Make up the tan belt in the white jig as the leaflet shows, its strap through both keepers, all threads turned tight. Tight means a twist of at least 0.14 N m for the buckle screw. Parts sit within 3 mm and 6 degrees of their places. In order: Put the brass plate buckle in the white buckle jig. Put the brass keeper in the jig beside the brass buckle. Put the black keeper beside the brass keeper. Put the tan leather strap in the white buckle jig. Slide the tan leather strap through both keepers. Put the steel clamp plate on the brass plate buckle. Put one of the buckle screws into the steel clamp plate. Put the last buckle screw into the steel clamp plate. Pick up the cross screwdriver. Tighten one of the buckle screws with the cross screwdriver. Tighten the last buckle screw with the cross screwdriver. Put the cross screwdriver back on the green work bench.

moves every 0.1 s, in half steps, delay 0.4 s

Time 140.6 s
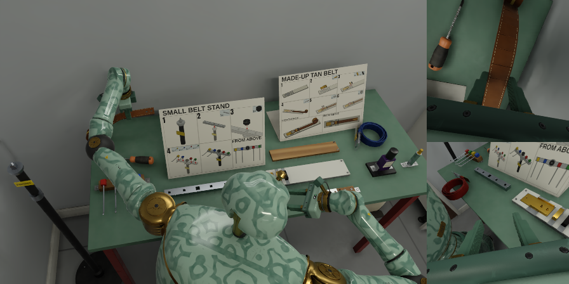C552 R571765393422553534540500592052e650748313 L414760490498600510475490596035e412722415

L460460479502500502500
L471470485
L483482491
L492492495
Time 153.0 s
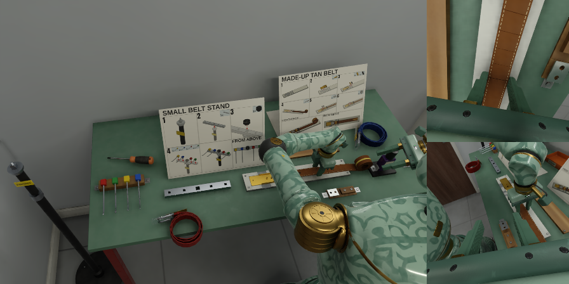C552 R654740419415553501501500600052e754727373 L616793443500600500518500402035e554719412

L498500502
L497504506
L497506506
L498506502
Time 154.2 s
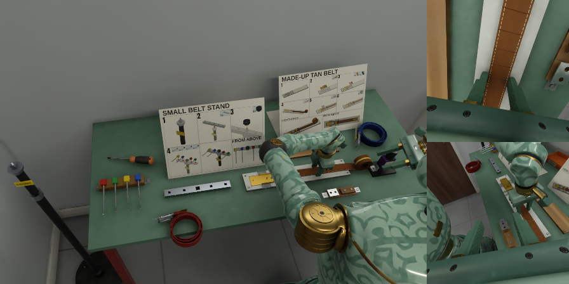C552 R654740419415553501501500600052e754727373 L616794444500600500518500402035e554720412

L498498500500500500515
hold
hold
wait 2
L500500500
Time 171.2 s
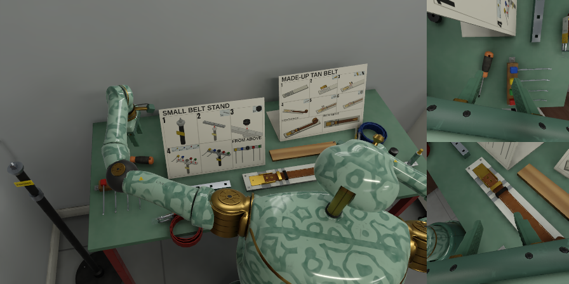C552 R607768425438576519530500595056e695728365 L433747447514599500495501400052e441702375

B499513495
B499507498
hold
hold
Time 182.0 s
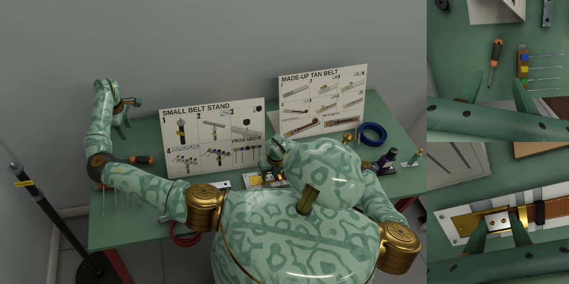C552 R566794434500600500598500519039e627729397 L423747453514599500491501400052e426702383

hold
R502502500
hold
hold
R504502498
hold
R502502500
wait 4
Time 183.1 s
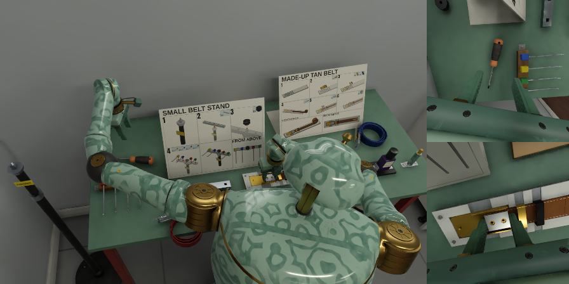C552 R566794434500600500598500519039e627729397 L423747453514599499491501400052e426702383

hold
hold
R500500500
R500502500
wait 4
R500502498500500500510
R500502498500500500508
hold
hold
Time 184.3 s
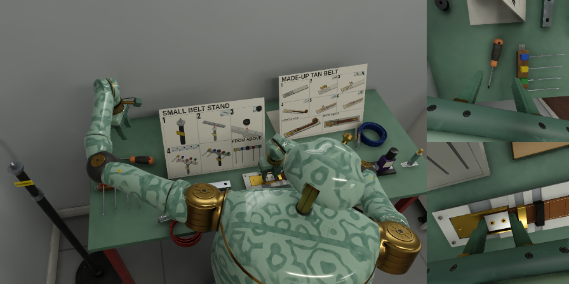C552 R566794434500600500598500519039e627729397 L423747453514599499491501400052e426702383

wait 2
R502494500
R504480498
R518460496500490500496
R541440491500474500500
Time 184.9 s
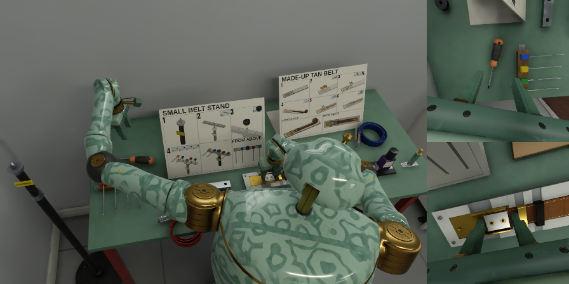C552 R566794434501600500598499519047e627729397 L423747453514599499491501400052e426702383

R569432488500458500488
R594440482498446500500
R608452479498436500491
R614466478498432500500
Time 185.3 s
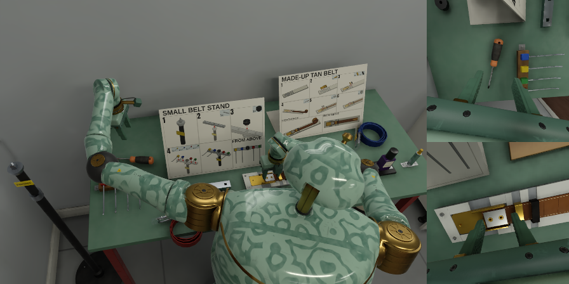C552 R568790434501600500598499521045e630726397 L423747453514599499491501400052e426702383

R614480478498432500495e592468452
R614488478498432500500e587474443
R614496480498432500500
R614506480498434500500
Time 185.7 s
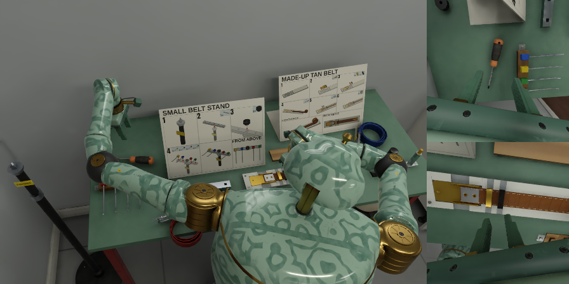C552 R586777430500600501583499556024e648715394 L423747453514599499491501400052e426702383

R614516480498434498500
R610528479498434498500
R600544480498440500500
R584560483500450500500
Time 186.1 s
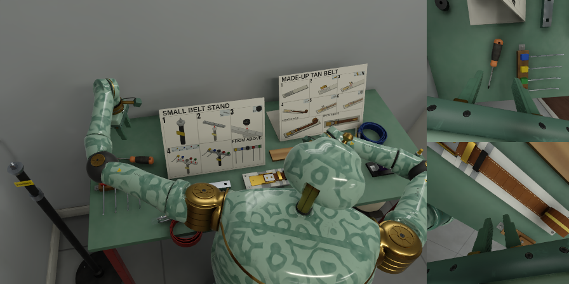C552 R611774426499600501545499589019e668708383 L423747453514599500491501400052e426701383

R557562489500466500500
R529550494500482500500
R508528499
hold
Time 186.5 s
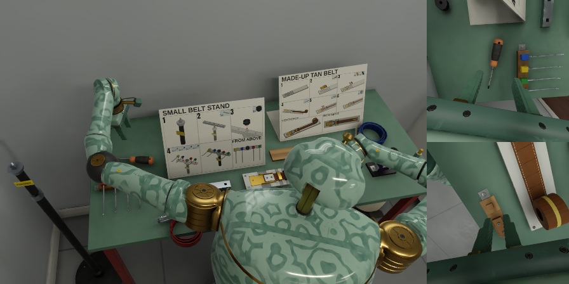C552 R634780422500600500498500600019e680706369 L423747453514599500491501400052e426701383

hold
hold
R500502500
R500506500
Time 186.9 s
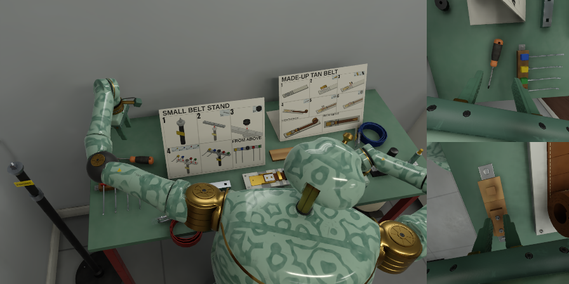C552 R642791420499600500482500598019e682710366 L423747453514599499491501400052e426701383

R500510498
R500512498
R500512498
R500510500
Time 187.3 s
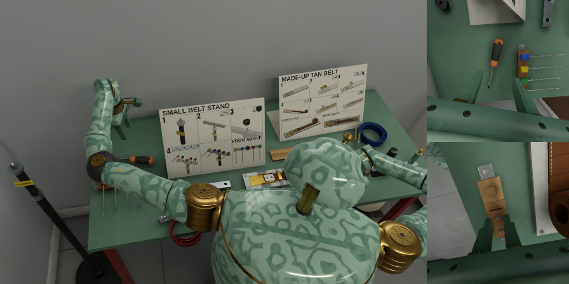C552 R642792420499600500482500598019e681710366 L423747453514599499491501400052e426701383

R500510500
R500510500
R500500500
hold
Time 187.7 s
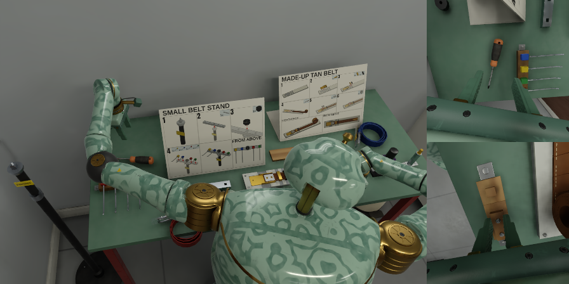C552 R642794420499600500482500598019e681711366 L423747453514599499491501400052e426701383

hold
hold
hold
hold
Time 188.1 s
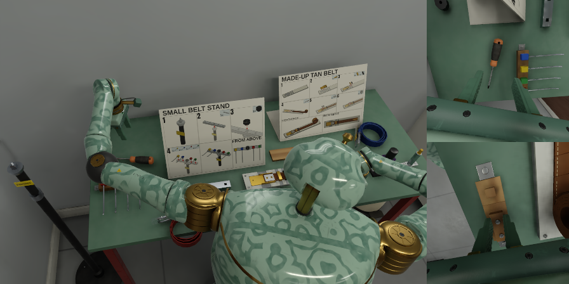C552 R642795420500600500482500598019e681712366 L423747453514599499491501400052e426701383

R500500498
R500500498500500500496
hold
R500500500500500500496
hold
R500500500500500500497
hold
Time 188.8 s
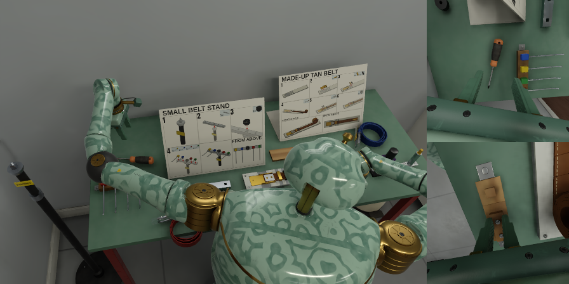C552 R642795420499600500482500598015e681712366 L423747453514599499491501400052e426701383

R500500498500500500497
hold
hold
hold
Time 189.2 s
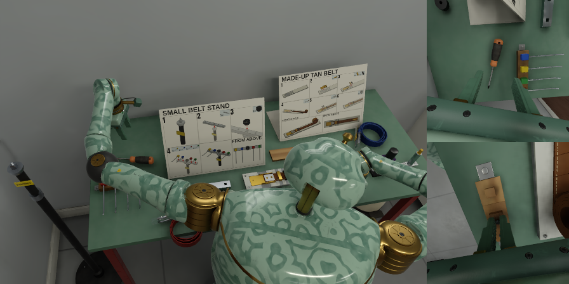C552 R642795420500600500482500598009e681712366 L423747453514599499491501400052e426701383

R500492500
R500484500
R496474502
R486468503
R457462506
R427456514
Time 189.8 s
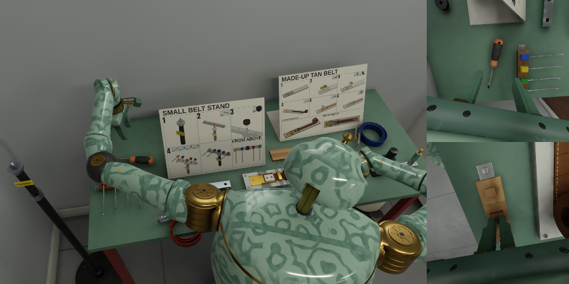C552 R642794420500600500482500598008e681712366 L423747453514599499491501400052e426701383

R402462518
R388470521
R380480522
R380486522
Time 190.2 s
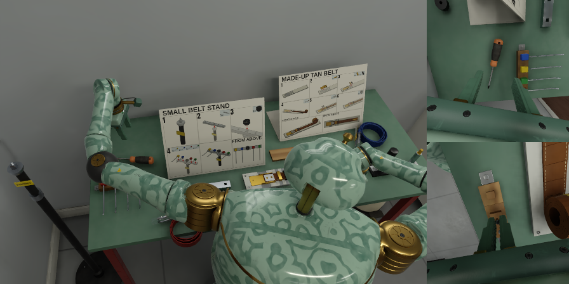C552 R638788421499600500482500598008e680709368 L423747453514599500491501400052e426701383

R380492522500500500500
R378498522
R380508522
R382516520
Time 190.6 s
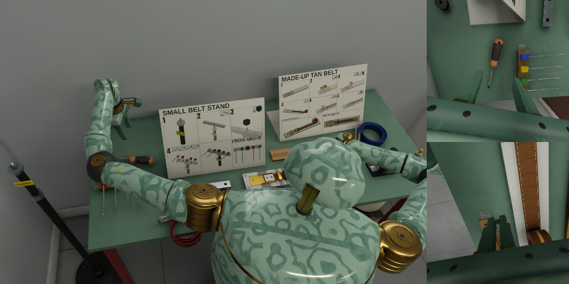C552 R611781426500600500482500598008e665708385 L423747453514599499491501400052e426701383

R394526519
R412534517
R443538509
R476530504
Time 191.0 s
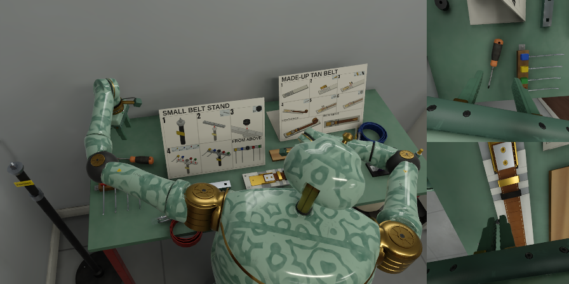C552 R585781431500600499482501598008e643711398 L423747453514599499491501400052e426701383

R494518501
hold
hold
R502500500
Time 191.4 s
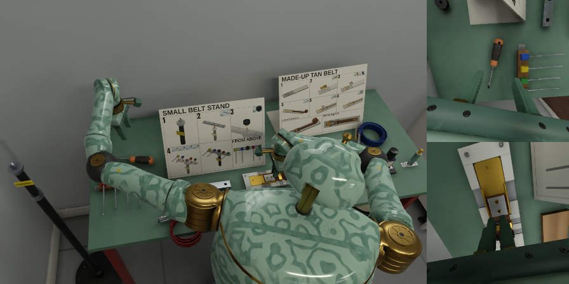C552 R569788434500600499482501598008e630715400 L422747453514599499491501400052e426701383

hold
hold
hold
R502500500
hold
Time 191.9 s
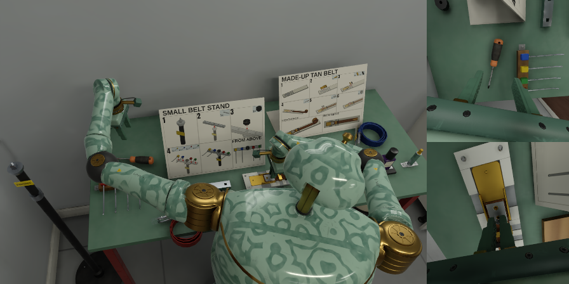C552 R568790434500600499482501598008e629717400 L423747453514599499491501400052e426701383

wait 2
R500502500
R498506500
R498510498
R498510498
R500510500
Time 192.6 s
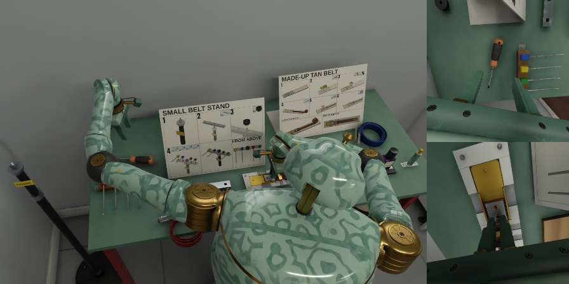C552 R569790434500600500482500598008e629717400 L423747453514599499491501400052e426701383

R500508500
R500500500
hold
hold
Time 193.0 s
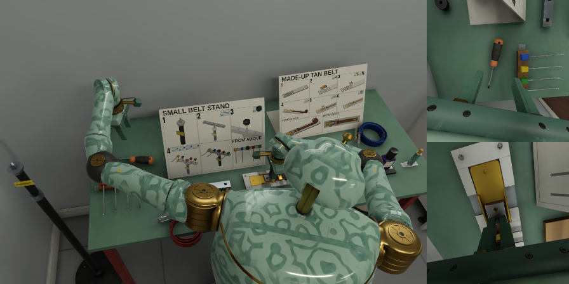C552 R569792434500600499482501598008e629718400 L423747453514599499491501400052e426701383

hold
hold
hold
R500500500500500500509
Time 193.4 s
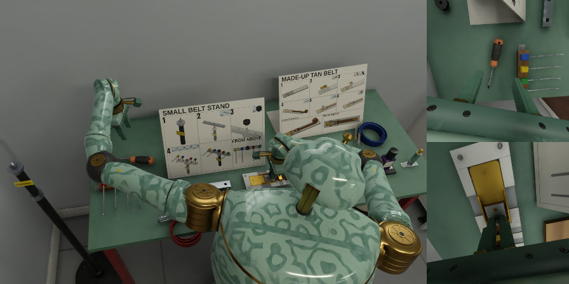C552 R568792434500600500482500598008e629718400 L423747453514599499491501400052e426701383

hold
hold
hold
R502498498
hold
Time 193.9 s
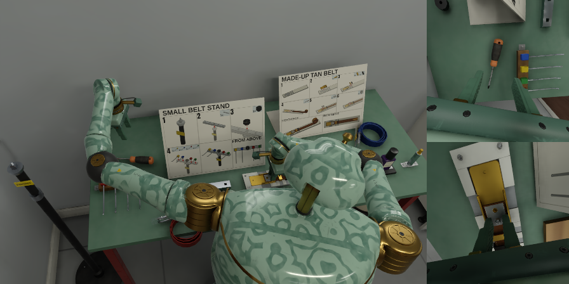C552 R568792434500600499482501598017e629718400 L423747453514599499491501400052e426701383

hold
R504488498
R510476497
R535466493
R563460489
R590464486
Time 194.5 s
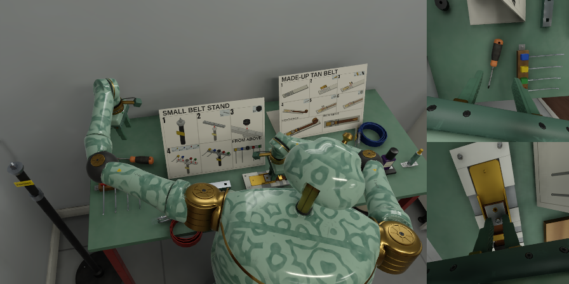C552 R569792434500600499482501598017e629717400 L423747453514599499491501400052e426701383

R608472483500500498503
R616480482
R616484482
R618490480
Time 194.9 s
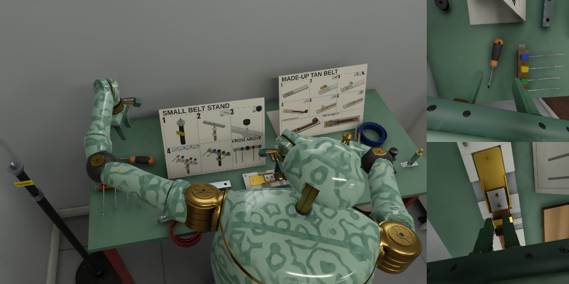C552 R576786433500600500482500598017e637713399 L423747453514599499491501400052e426701383

R616496480
R616502480
R616506482
R616512482
